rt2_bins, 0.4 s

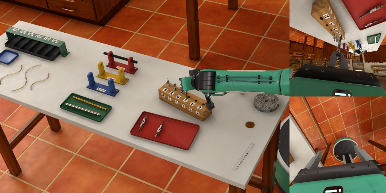R 492 97 267, 0 0 -100, 0 -100 0, 110. L 380 646 188, 73 -31 -61, 49 86 16, 12. Camera -501 1694 1398, 54 -50 -68, -75 -65 -12

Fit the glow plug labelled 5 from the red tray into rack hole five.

0 128 128 128 128 128 128 0 122 101 116 89 93 155 254
